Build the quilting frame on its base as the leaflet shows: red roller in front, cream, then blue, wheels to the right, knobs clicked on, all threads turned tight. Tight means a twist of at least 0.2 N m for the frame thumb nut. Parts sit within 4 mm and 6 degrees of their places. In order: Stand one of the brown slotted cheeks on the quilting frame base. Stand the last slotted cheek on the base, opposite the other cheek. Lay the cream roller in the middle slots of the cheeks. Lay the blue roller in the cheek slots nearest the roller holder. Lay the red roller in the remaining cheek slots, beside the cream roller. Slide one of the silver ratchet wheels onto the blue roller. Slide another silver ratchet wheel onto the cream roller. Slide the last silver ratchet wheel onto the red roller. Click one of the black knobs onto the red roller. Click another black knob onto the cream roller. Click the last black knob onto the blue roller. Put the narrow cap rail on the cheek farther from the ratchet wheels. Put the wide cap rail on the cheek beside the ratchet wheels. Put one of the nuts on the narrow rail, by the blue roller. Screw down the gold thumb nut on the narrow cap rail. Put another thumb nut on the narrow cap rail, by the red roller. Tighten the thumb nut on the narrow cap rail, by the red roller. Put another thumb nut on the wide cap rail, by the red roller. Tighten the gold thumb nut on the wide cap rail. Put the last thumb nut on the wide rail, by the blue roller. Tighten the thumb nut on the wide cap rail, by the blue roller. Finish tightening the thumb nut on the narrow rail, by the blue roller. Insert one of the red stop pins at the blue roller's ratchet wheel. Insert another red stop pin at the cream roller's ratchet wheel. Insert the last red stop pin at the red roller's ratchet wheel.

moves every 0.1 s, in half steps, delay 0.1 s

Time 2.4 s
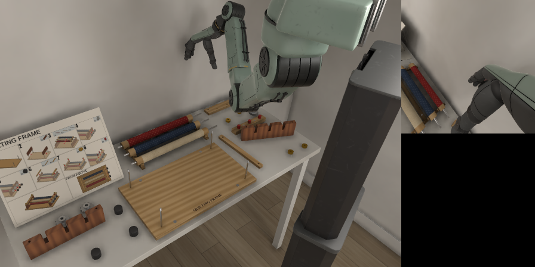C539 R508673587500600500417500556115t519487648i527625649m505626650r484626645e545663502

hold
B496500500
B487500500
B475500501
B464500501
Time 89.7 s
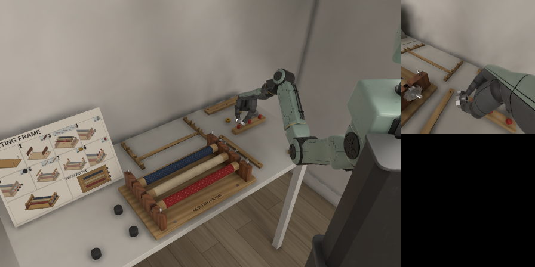C539 R558734566477592469433508574007t519540648i521578650m509554576r486552568e603707485

R524514433471510523500t503516495
R524514433473508523500t502516495i502483495
R522516433473508523500
R514520435471508523500
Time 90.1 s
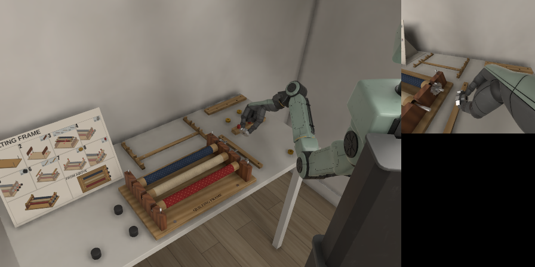C539 R562736551459579454437512577007t519540648i521577650m509554576r486552568e610716476

R502524442473508525500
R490528450475508525500t502513496i502486496
R483530457477508523500t502515496i502484496
R479528467481506519500t502510497i502490497r500500499
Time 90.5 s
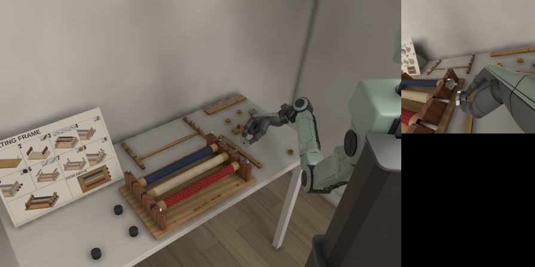C539 R561741538443560444439516578007t519540648i521577650m509554576r486552568e613723465

R477522475486506514500t502506499i501493499
R481514485492504508500i501493498
R488506490
Rt500507498
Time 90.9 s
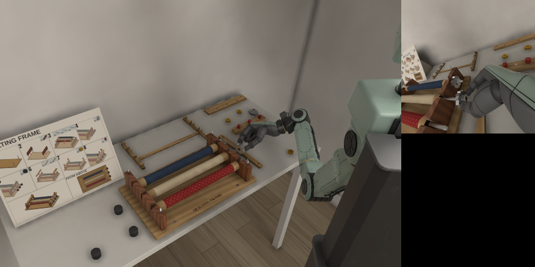C539 R556744533436549441441517579008t520539649i521577650m509554576r486552567e613726459

hold
hold
hold
R500500496496506504500
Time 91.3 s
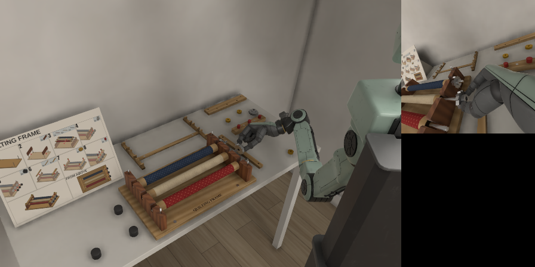C539 R556744533436549441441517579008t519539648i521577650m509554576r486552567e613727459

R500500492492510508500
R500502490492512510500
R498500492494510508500
R494502492496506506500
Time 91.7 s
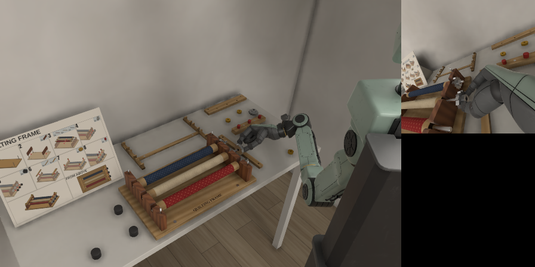C539 R556744532429543444446518582008t519539648i521577650m509554576r486552567e613728455

R490500492
R488500492
R490500492
R494500494
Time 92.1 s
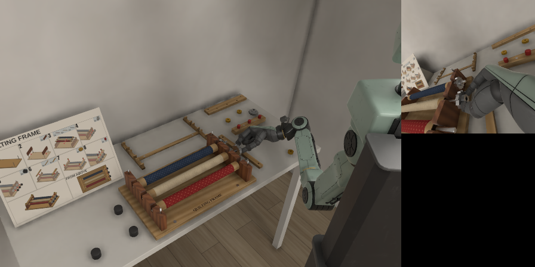C539 R553744530428541444446518583008t519539648i521577650m509554576r486552567e612730452

hold
hold
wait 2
R494500494
R486500488
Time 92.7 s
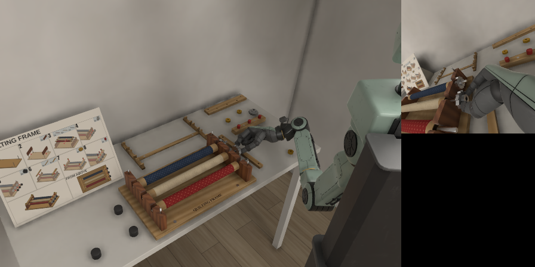C539 R552744529428541444447518583008t519539648i521577650m509554576r486552567e612730451

R482500487
R482500487
R484500487
R486500488
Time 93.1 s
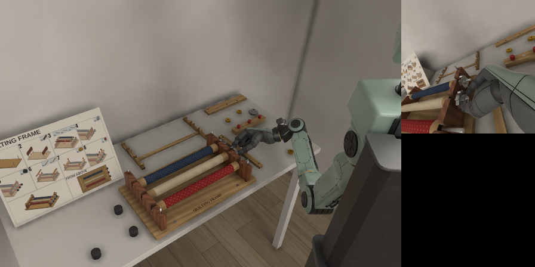C539 R549744526428541444446518583008t519539648i521577650m509554576r486552567e611731449

R490500492
hold
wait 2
Rt501503499i501496499
Rt499500500i500499500
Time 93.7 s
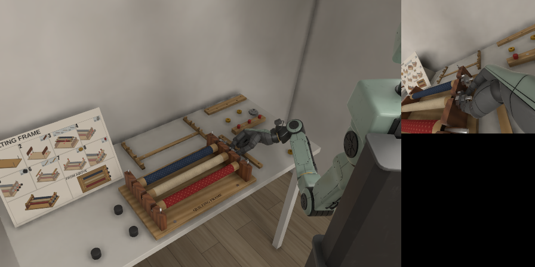C539 R547744525428541444447518583008t519539648i521577650m509554576r486552567e611732447

Rt500499500i500501500
hold
Rt500499500i500501500
Rt500499500i500501500
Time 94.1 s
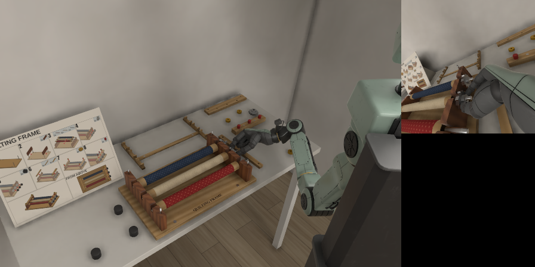C539 R547744525428541444447518583010t519537649i520579650m509554576r486552567e611732447

Rt500494500i499505500m500500501r500500501
Rt500492500i499506500m500499506r500498506
Rm500500507r500496508
Ri500501500m499500507r500497508
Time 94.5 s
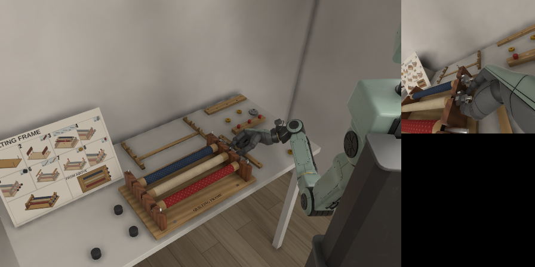C539 R547744525428541444446518583018t519531649i520584650m509553579r487551570e611732447

Ri500499500m499500507r500499506
Rm500500503r500500505
R510500506m500500503
R525500519m500500503
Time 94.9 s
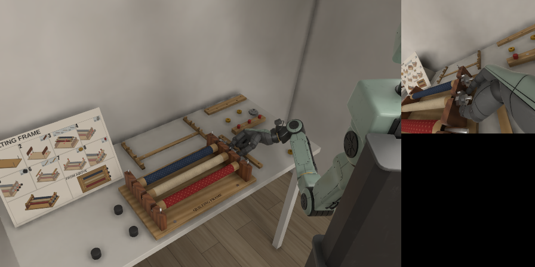C539 R547744525428541444446518583020t519529649i520585650m508553586r487549578e611732447

R535498529504500496500r500500501
R537494533510498488500
R531492539513496482500m500500501
R526486553519494475500
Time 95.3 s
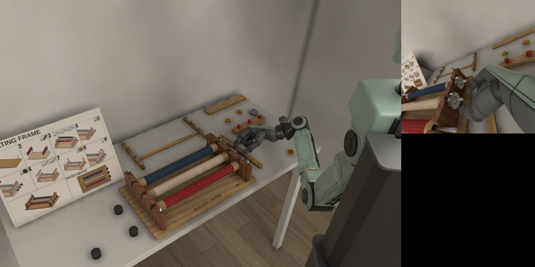C539 R555744532431548446447517583020t519529649i520584650m508553589r487548580e613729455

R520482561523494471500
R516480565523494471500
R514482566523494471500
R514480564523494473500
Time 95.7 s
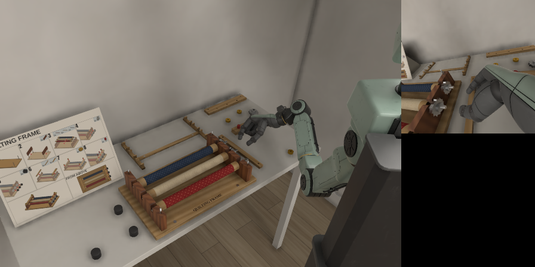C539 R559742544443566451446515583020t519529649i520584650m508552589r487548580e612723464

R514482564523494473500
R514484566523494471500
R514486566525494471500
R514488564525494471500
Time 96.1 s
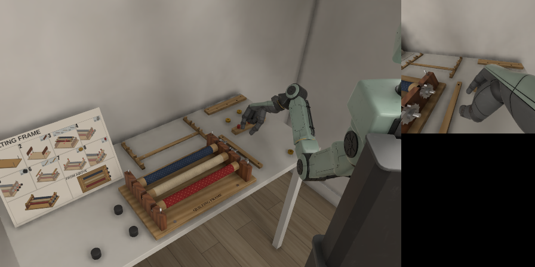C539 R563739559461584462445512582020t519529649i520584650m508552589r487548580e610715476

R512492562523496473500
R512496562525496473500
R512500564525494471500
R514502564525494473500
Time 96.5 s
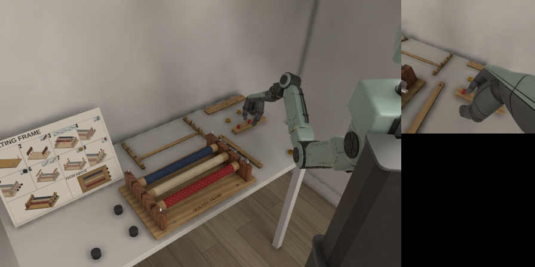C539 R567737574481595477443509582020t519529649i520584650m508552589r487548580e606709484

R514506564527494475500
R512510562527494473500
R512512562527496473500
R514516562527496473500
